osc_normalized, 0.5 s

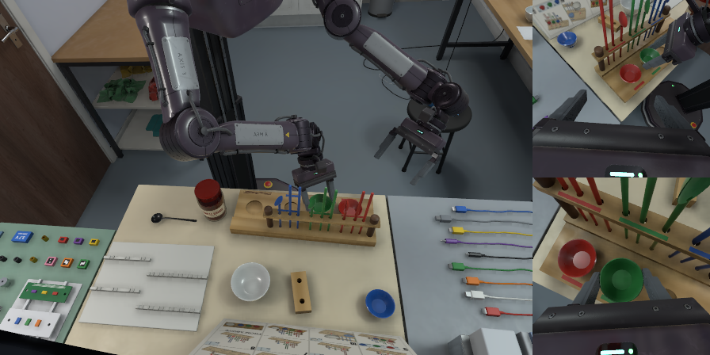R 397 -151 53, 42 -28 -86, -56 -83 0, 66. L 542 -8 157, -24 -66 -71, -94 34 0, 110. Base. Camera 623 -640 831, -41 49 -77, 82 57 -9

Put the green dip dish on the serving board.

[0.000, -0.002, -0.010, 0.000, 0.000, 0.000, -0.12, 0.000, 0.000, 0.000, 0.000, 0.000, 0.000, -1.00, 0.000, 0.000, 0.000]
